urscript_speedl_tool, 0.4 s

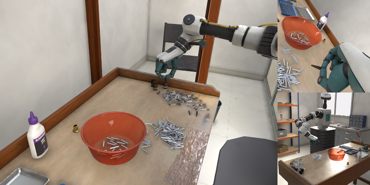R 113 407 868, -12 98 -15, -93 -16 -34, 0, tips 18 37 106, 20 52 108, 6 44 68, -10 41 60, -21 40 54. Camera 600, 1 48 88, 100 -3 0

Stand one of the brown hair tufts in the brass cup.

speedl(in_tool([-0.019, 0.252, -0.132, -0.13, -0.45, -0.55]), a=5)
rq_move(254)
set_thumb([0.000, 0.002, 0.000])
set_index([-0.001, -0.003, 0.000])
set_middle([0.000, 0.000, -0.003])
set_ring([-0.001, 0.001, -0.002])
set_little([-0.002, 0.001, -0.003])
